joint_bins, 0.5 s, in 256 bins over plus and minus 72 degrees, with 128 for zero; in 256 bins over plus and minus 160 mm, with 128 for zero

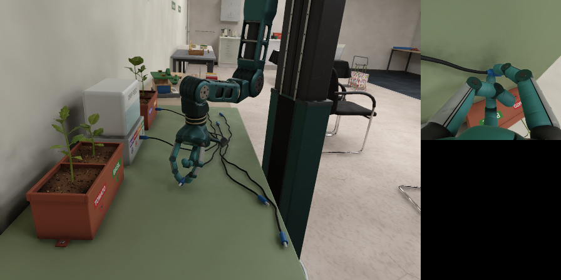R joints -31 0 100 -3 -109 -21, 371 200 32, 32 40 -86, 54 67 51, 22, tips 0 29 106, 12 7 154, -13 7 154. Torso joints 812. Base. Camera 569 896 434, -33 -87 -37, -94 34 5

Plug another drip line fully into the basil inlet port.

128 127 134 128 124 128 12 128 128 128 128 128 128 128 128 128 128 128 128 128
